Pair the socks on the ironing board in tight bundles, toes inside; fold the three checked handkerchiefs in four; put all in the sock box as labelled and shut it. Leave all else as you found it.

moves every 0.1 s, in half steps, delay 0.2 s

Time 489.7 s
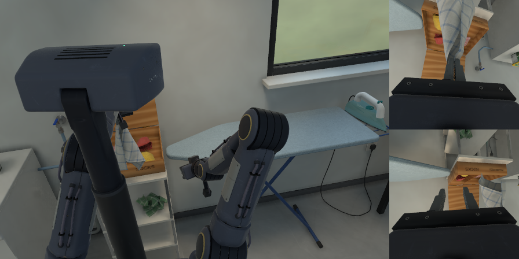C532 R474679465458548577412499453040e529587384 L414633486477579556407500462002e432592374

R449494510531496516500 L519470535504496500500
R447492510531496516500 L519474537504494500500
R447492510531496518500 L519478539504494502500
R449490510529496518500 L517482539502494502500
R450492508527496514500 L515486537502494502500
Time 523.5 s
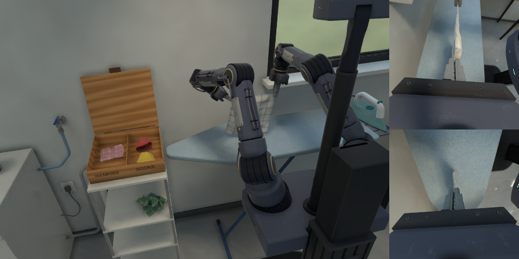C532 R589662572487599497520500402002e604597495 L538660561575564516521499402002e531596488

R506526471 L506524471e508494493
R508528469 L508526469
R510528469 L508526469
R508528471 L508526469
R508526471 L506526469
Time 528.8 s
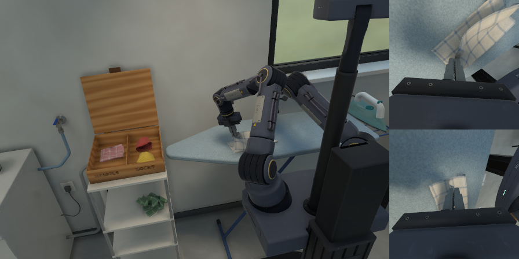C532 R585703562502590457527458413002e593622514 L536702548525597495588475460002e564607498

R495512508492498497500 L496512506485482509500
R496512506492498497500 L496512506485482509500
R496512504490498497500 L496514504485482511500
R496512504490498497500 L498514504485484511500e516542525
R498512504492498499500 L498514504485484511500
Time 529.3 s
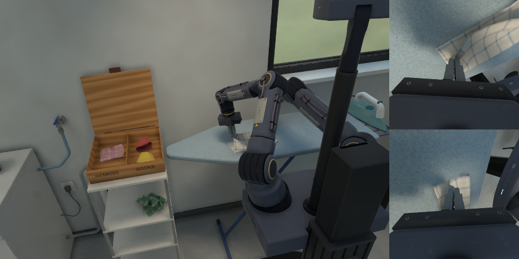C532 R584706564506586450527450418002e593629520 L535705550518597485595478476002e567613502

R500506502496500498500 L500508502490490507500
hold
R500498496500500500500
hold
R502498498 L502498496
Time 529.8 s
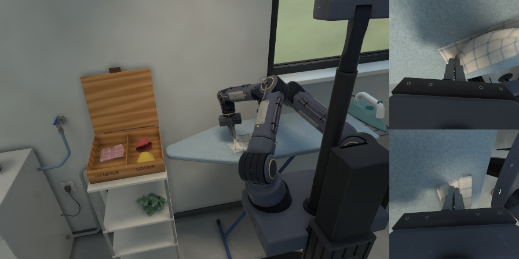C532 R583708565507584446527446420002e594635523 L534708551514597478597483486002e570620506

R503488490504500502500 L503488490506504498500
R504480480506502504500 L504478480510510493500
R506476471508502503500 L504474474511512491500
R506476471510502501500 L506476473511514491500
R506478473510502501500 L506478473511514491500
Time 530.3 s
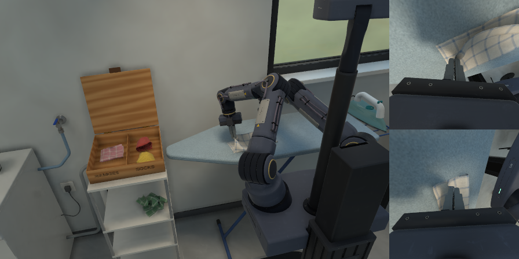C532 R584705562505586449527450418002e593628519 L535704548517597483596480479002e570614502

R506482473508502503500 L506480473511512491500
R508484473508502503500 L506482471513512491500
R508486471508502503500 L508484471513514491500
R509488467510502503500e505458465 L509486467513516491500
R509490465510502503500 L511488463513516491500
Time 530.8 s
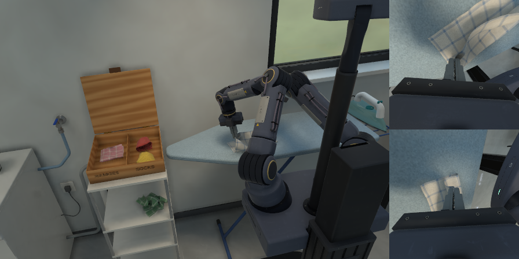C532 R585701555502590456527457414002e592616509 L537699541524597492590475465002e567604493

R511490463508502501500 L513490459515516489500
R513492461508502501500 L513490457517518489500
R513492463510502503500 L513490459515518489500
R513494465510502503500 L513490463515518489500e479472466
R510494473508502503500 L512494471515516489500
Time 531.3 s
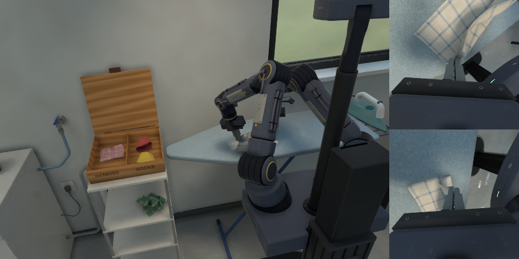C532 R588699545499593464526466410002e594606498 L540697531532595501581473448002e562594483

R507496483506502504500 L507496483513514491500
R502500496502500500500 L504500494502504498500
R498504504494498496500 L498504504490490507500
R497510514490498497500 L495510514485484511500
R496514520490498497500 L494512523485484511500
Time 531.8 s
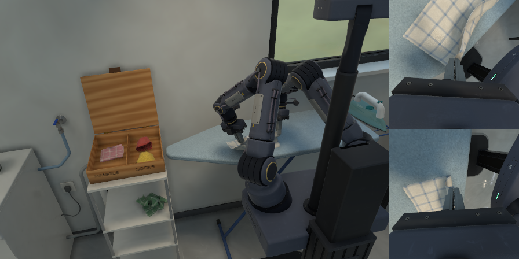C532 R589699542498594467526468409002e594603495 L541697527536593504577473442002e560592480

R492516525490498497500 L492516527485484511500
R490518525490498497500 L490518529485482511500
R492518525490498497500 L490518527485482511500
R492516525490498497500 L492518527485482511500
R492516525492498497500 L492518525487484511500
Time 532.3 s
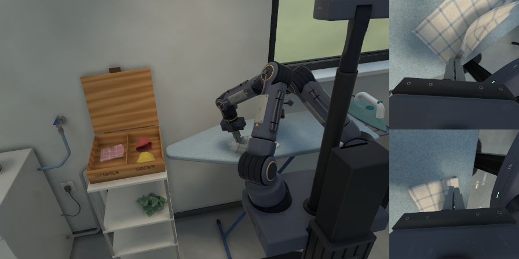C532 R587703549502590457526458413002e592613505 L539701534526596495587474459002e567601489

R492516523492498499500 L492516525489486509500e502530532
R492516523492498499500 L492516525489486509500e490526531
R492514523494498498500 L492518525489486509500e493528533
R494514523494498498500 L492518525489486509500
R494514523494498498500 L492516523487486509500
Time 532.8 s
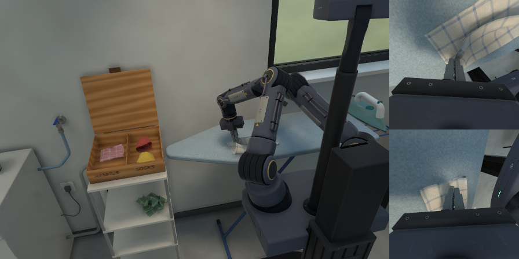C532 R585707555504587451527451417002e592621513 L536706541520597487593477473002e568607496

R493514519492498497500 L494514521489486509500
R493512517 L493514519489488509500
R495510514496500498500 L493512517492492505500
R497508512 L495510514
R497508510 L495510514
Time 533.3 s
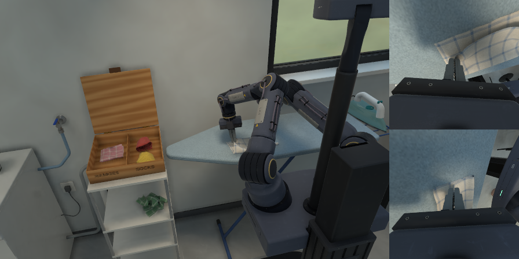C532 R583711562507584446527446420002e593633521 L534711548514596477598483487002e568618505

R497506510 L497508512
L498504506
L500500500
hold
hold
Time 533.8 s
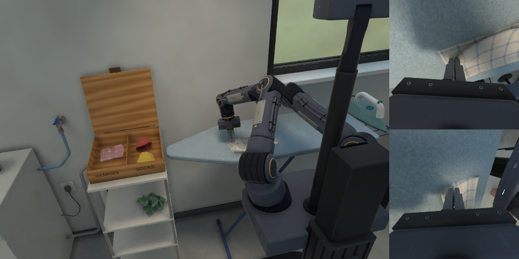C532 R582713564507583445527445421002e593637524 L533712550514596477598482487002e567620507

R500502498 L500504502
R500506498 L500508504
R500508498 L498510504
R502506498 L498508504
L498506504
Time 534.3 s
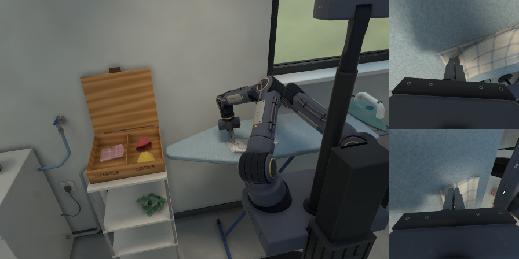C532 R582714564507583445527446420002e593637524 L533714551515596477598482487002e566621508

R502502500500500500520 L498504502502500500521
R500500500 L496502500
L494500500
R500496500 L492500501500500502500
L492500499
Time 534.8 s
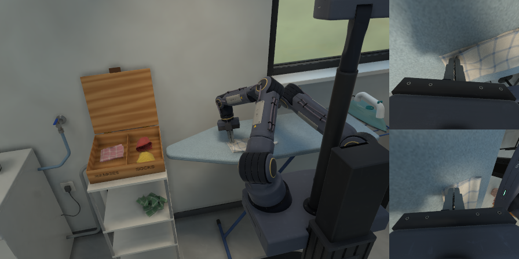C532 R582714564507583445527445421011e593638524 L532715552515596478597482487008e565622509

R502500500 L492498499
R502498500 L492496499
R500498500
R500496500 L498498498
hold
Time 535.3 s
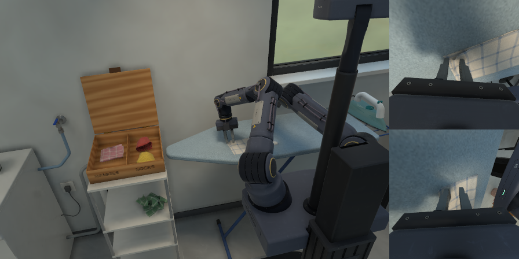C532 R582713564507583445527445421022e594638524 L530715552514597478598483487023e564622510

L498498498
R500498500502500502500
R498498504504500502500 L498498496
R497498508506500502500 L494500496
R495500514506500504500 L492500495
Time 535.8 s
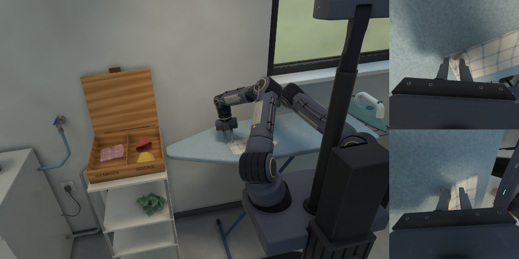C532 R582713565507584446527446420022e594637524 L530715552514597478598483487023e564622510

R493500519506500504500 L490498495
R494500521506500502500 L487498493
R494500521506500502500 L485498493
R494500521506500502500 L485498493
R494500521506500502500 L485498493
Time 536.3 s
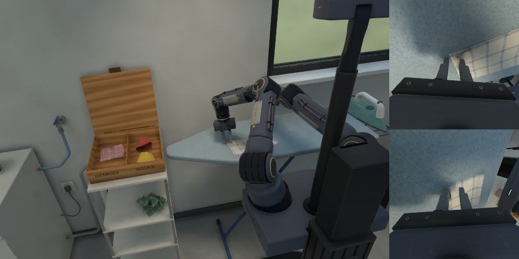C532 R580713570505587451528452417022e595639526 L526715551514597478598483487023e562622510

R493500517506500504500 L485498493
R497500510506500504500 L487498493
R498496506508500503500 L487496493
R498484504514500505500 L488486495
R500472500521498506500 L490474495
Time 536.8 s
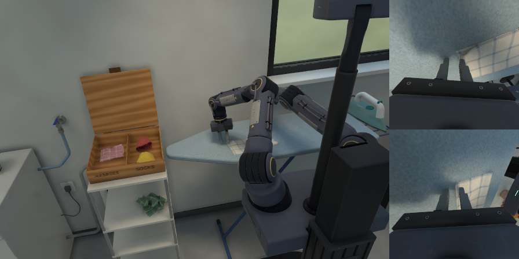C532 R579713575503590456529457414022e596640527 L523715550514597478598483487023e560621510

R502462498525498506500 L492464495e500492494
R502458496525498506500 L496462494500502500513
R504464496517500507500 L498470496502514500500
R506472496508502505500 L500480496506528498500
R510476495506504504500 L502484496506534498500
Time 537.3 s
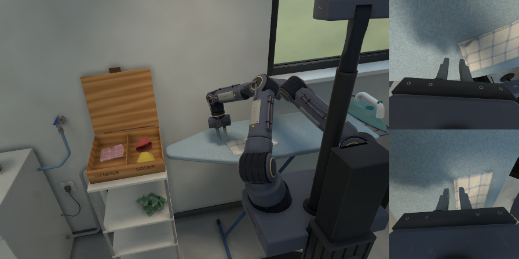C532 R578706575498596473532475409022e593627518 L521707549514597478597483485023e560619508

R511476493506506504500 L504482496506536500500
R515478491506506504500e513470487 L504484494506534500500
R519478490506504504500 L504486494508534497500
R523478488506504502500 L504486494508534497500
R523478486506504502500 L504486494508536499500
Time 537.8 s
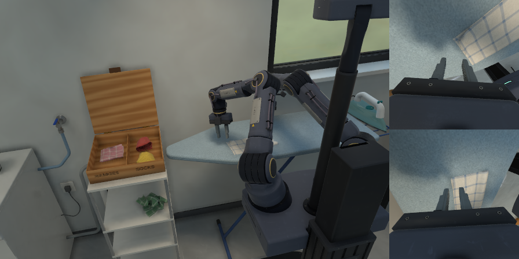C532 R582699573493598479529482406022e596616512 L521703548509598481586483452036e560612504

R523480486506504504500 L503488492506534500500
R529480486506506504500 L503488492506534500500
R529482486506506504500 L505490492506534498500
R529484484504504504500 L504490494508536497500
R529484486504504504500 L505490492508536497500e501486484
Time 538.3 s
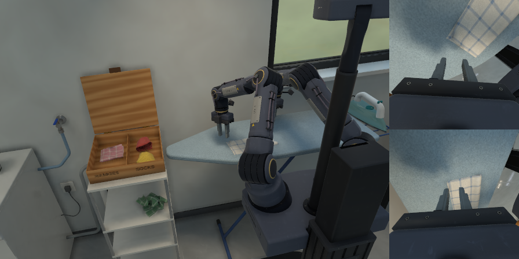C532 R589694570490598485525488404022e599608506 L522700547504599485566486426036e560607499

R529484486506506504500 L505490492506536500500e503486484
R529486486506506504500 L505492492506534500500e497484484
R527488488506504504500 L504494494508534497500e493482485
R525490488506504504500 L504496494508534497500
R523490488506504504500 L504496494506534500500
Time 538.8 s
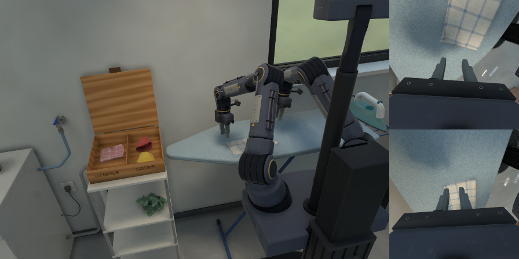C532 R596691567485599491521494402022e603601501 L523698545502599490539490408036e559602494

R521492490506504502500 L506496494506534500500
R519494492504504502500 L506496494506534500510
R515494493502504504500 L504498494504534498500
R516494495 L504498494502534498500
R516494495500502504500 L504498496502534500500
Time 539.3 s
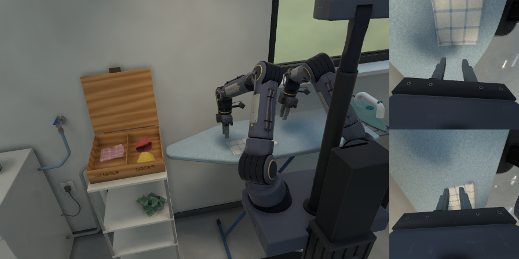C532 R601689565482598496517499401022e607597497 L524698544501600495508495400036e557597489

R514496495 L506500496502534500500
R514496495498502502500 L508498493502534500500
R514496495498502502500 L506498494502534500500
R516496495498500504500 L506498496502534500500
R514496495500500504500 L506500496500534500500
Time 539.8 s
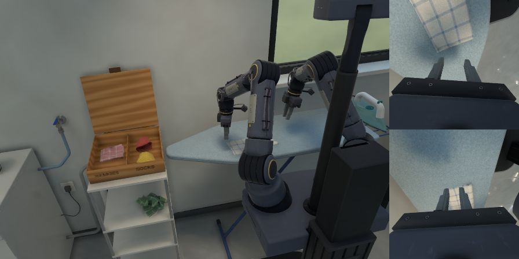C532 R605688564480598495515499401022e610595497 L525698543500600497476497403046e554595487

R514496495500502504500 L508500495500532500500
R514494495 L508498495502532498500
R514496495498502502500 L508498495502534498500
R512496495498500504500 L506498496502534500500
R512498495498500504500 L508498497500534500500
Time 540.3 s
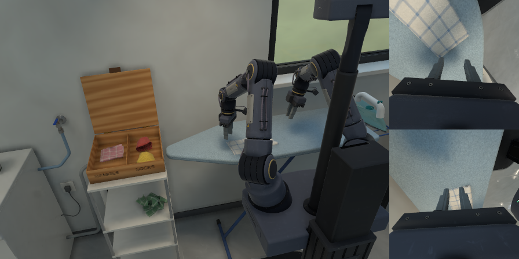C532 R609687563477597495514499401022e613594497 L527698542500600498447498415046e550593485

R512496495498502504500 L508498495500534500500
R510496497 L508500495502534500500
R510496497500502502500 L508498495502534500500
R510498497500500502500 L510498497502534500500
R510498497498500504500 L510498497502534498500
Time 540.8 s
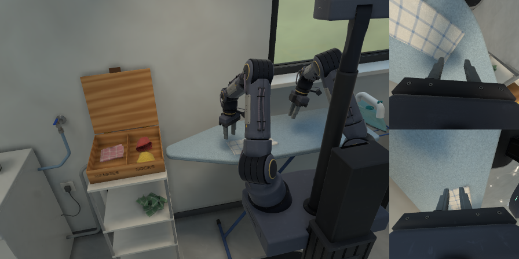C532 R611687563473596494513498401022e616593498 L529698542499600499423498436046e547592483

R510498497498502504500 L508500497500534500500
R508498497 L508498497500534500500
R508498497500502504500 L510498497502534500500e496498496
R508498499 L510498495502532498500e496498496
L506500496500520500500e496500500
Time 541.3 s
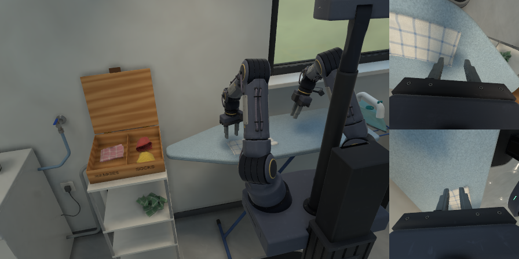C532 R614687563470595494512497401022e619593499 L531698542499600500407500463046e544591481

hold
hold
hold
L502518500502500498496
L504538502502502496500
L504548502500502496500
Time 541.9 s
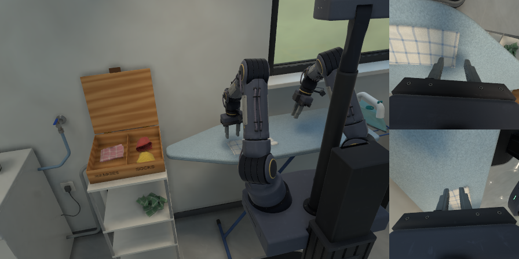C532 R614687563470595494512498401022e619593499 L532698542500600500404500472046e543591482

L504548502502502496500
L506548502502502496500
L504542500
L502526500502500498500
hold
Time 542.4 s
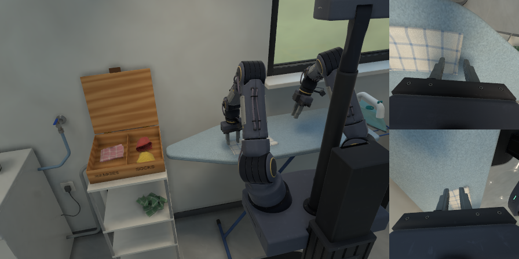C532 R614687563470595494512498401022e619593499 L533711543503600501404503473042e542596490

hold
hold
hold
L500502498
L500506498
L500510498
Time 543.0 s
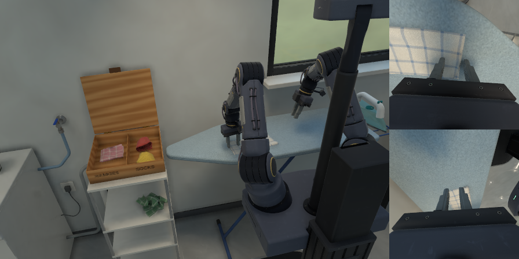C532 R614687563470595494512498401022e619593499 L533714543504600501404504473042e542597490

L500510498
L500508498
L500508498498502500500
L500508498
L500508498500500500500
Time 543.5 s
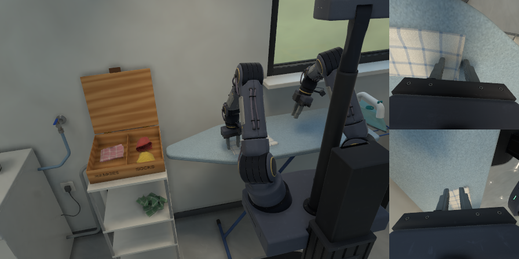C532 R614687563470595494512498401022e619593499 L533716543504600501404504474042e541598492

L500498498
hold
hold
hold
hold
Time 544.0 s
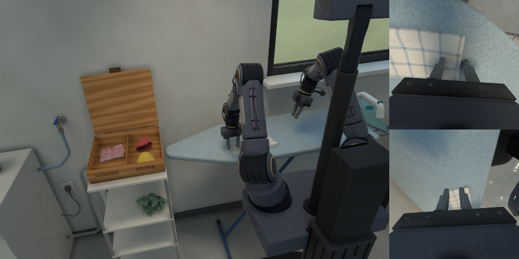C532 R614687563470595494512497401022e619593499 L533717543504600500404504474042e542598492

hold
L502500500
L502502500
L502504500
hold
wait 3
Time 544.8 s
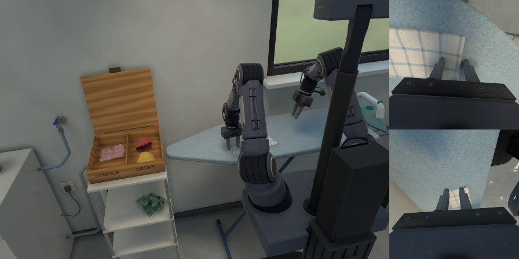C532 R614687563470595494512498401022e619593499 L533717542504600500404504474042e542598492

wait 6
L502504498500500500500
L502504498500500502500
hold
L502504498
hold
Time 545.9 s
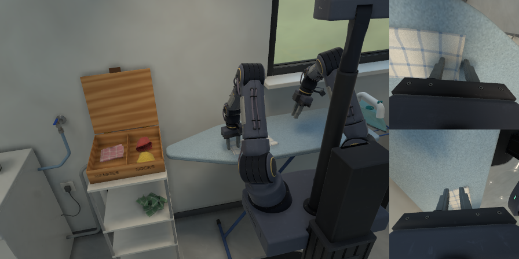C532 R614687563470595494512497401022e619593499 L533717543502600500404502473042e543598493

hold
hold
L502506498
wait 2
L502506498500500498496
hold
L502506500500500498493
L504506500
L502506498500500500495
L504506498
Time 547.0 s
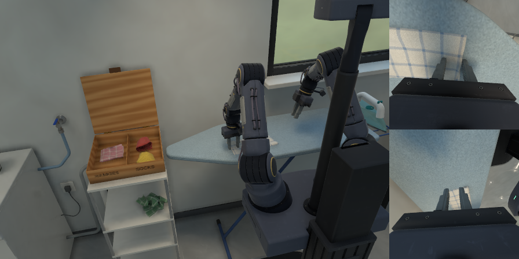C532 R614687563470595494512498401022e619593499 L534717543503600500404503474035e543598493

L504508498500500502496
hold
L504508498500500502496
L504508500
L504508498500500500497
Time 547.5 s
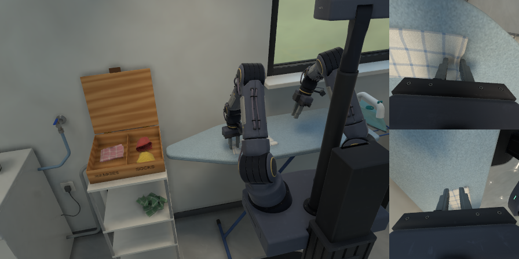C532 R614687563470595494512498401022e619593499 L535717543503600501404503474023e543598493

L504508500
L504508498498500500496
L506508500
L504508498500500502496
L506508500
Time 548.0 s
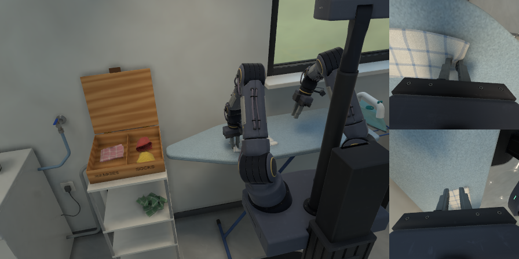C532 R614687563470595494512498401022e619593499 L536717543503600500404503474016e544599493

L506508498500500500493
L506508500500500500494
L506508498
L508508499
L510508499
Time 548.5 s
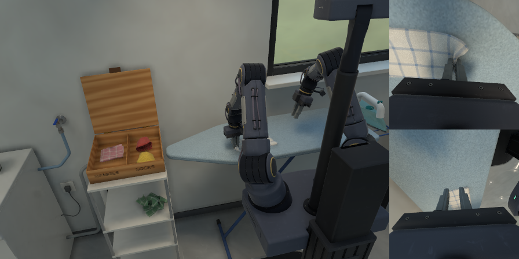C532 R614687563470595494512498401022e619593499 L537717544503600501404503474006e544598493

hold
hold
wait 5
R512498495500502498500 L508502497500500498500
R521496492 L510494499500500496500
R527494490500502498500 L510488499500502496500
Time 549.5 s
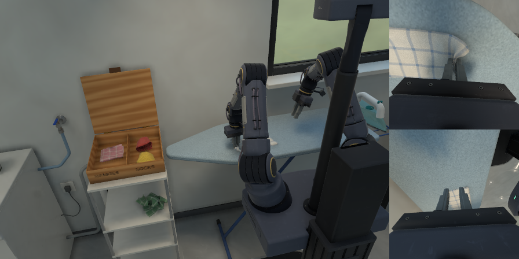C532 R614687563470595494512497401022e619593499 L537717544502600501404502474006e545598493

R531494488502502496500 L508482499500502496500
R535494487502504494500 L510478501
R537492487500504494500 L512476501502498498500
R543492485500504494500 L514476503500498500495
R547492484500504494500 L516478503500498500500
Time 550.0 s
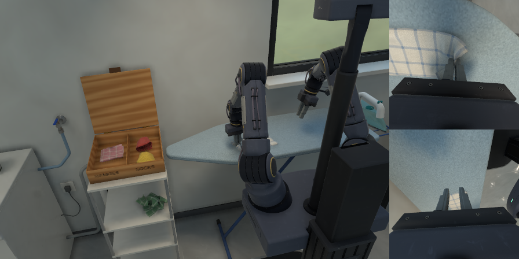C532 R622686561473596495509498400022e622591497 L540713545505600501403505474004e544597490

R549492484502504494500 L520478504
R549494484502504494500e502498494 L520478504
R549492482500504494500e488502499 L520478504
R549492482500506494500e480506504 L520480504500498500500
R547492484500506494500e482506503 L522480504498498506500
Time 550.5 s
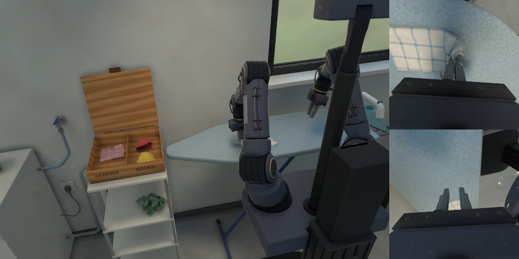C532 R635684557478598496505497400022e623589494 L545707546505600501404505473002e547595488

R549492484500504494500e492504503 L524482504497498510500
R553492484500504494500e492504505 L527480506497498512500
R555492482502504494500e489506509 L527482506497498512500
R551492482501504492500 L527484506497498512500
R547492484499504492500 L529484508497498512500
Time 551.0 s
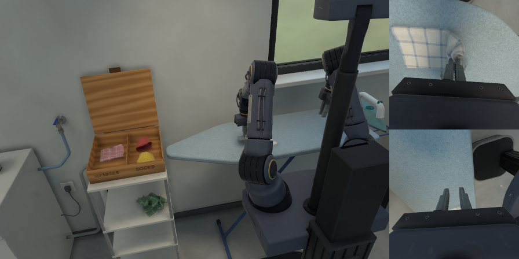C532 R647682553483598497501497400022e621590495 L551702548499600499404499472002e554595486

R541492487500504494500e497506508 L529488506495498512500
R535494487500504494500e485512513 L527492506495500512500
R527494490500504496500e487510511 L525498506495500514500
R521496490 L522504504495498516500
R519496492500502498500 L522508504495498518500
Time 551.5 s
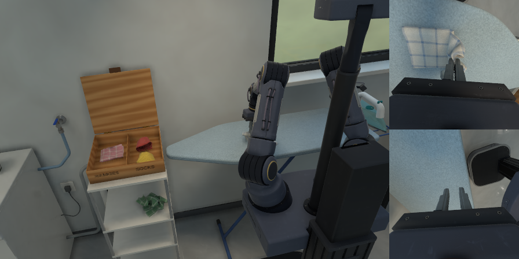C532 R660680550489599498497497400022e619592497 L559699550487599495405486471002e566599487

R517496493 L522512504495500518500
R513496493 L522514504495500518500
R511496493502502498500 L522516504495498518500
R508496495 L520516504493498519500
R504498496500500498500 L520516504493500517500
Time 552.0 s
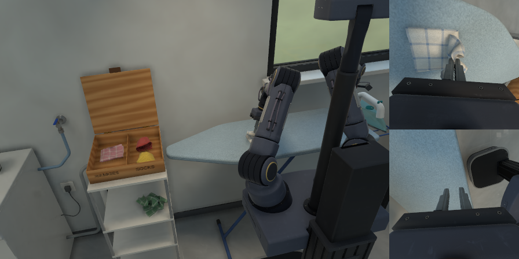C532 R665679548490599498495497400022e620592497 L565702552470595490410469471002e578607491

R502498498500500498500 L522518504495500516500
L524520504495498514500
L524520504495498514500
L522522504495498514500
L522520504495498514500
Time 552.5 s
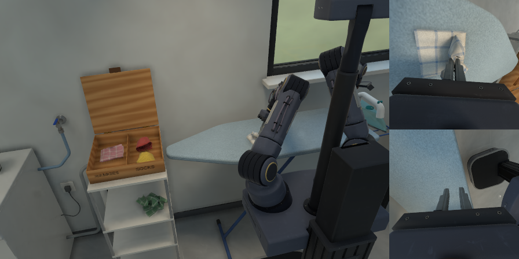C532 R666679548491600499494498400022e620592497 L571706553458589485415455472002e586616494

L520518504495498514500
L516516503497500510500
L514514503498500506500
R498498496 L512512501498500504500
L510508501498500504500
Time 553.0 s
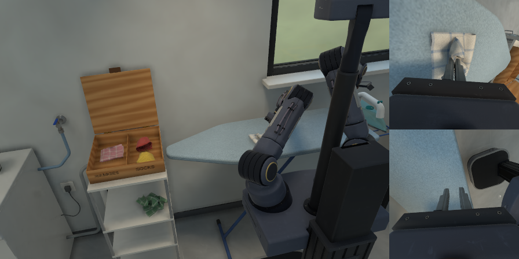C532 R666679548491600499494498400022e620592497 L577712555447583481422444473002e592628498

L506504500
hold
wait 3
L496498498
R496498498
hold
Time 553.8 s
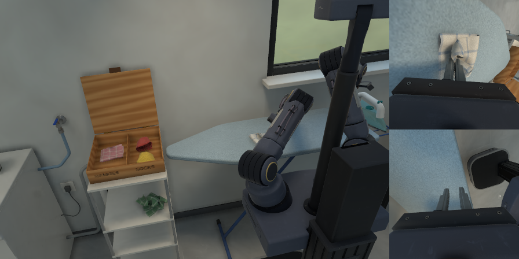C532 R666679548491600499494498400022e620592497 L579714556445581480424441473002e593633499

L498500498
hold
hold
hold
L488486495504500496500
L477474492505502490500
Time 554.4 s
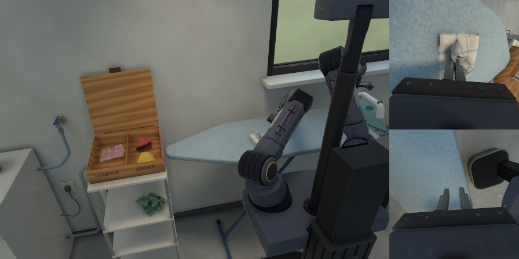C532 R666679548491600499494498400022e620592497 L579714556445581480424441473002e593633499

L471470490505502488500
R498498496 L471472490505500488500
L469474490505500490500e483460485
L467476491505500488500
L465476489505502486500
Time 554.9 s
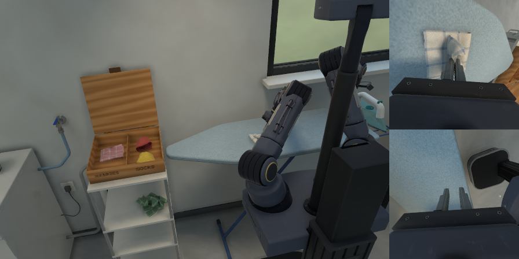C532 R666679548491600498494498400022e620592497 L572708554453587484418450471002e588620495

L465478489507502481500
L463480487506502479500
L461482487506502479500
L463484487506502479500
L465490487506502479500
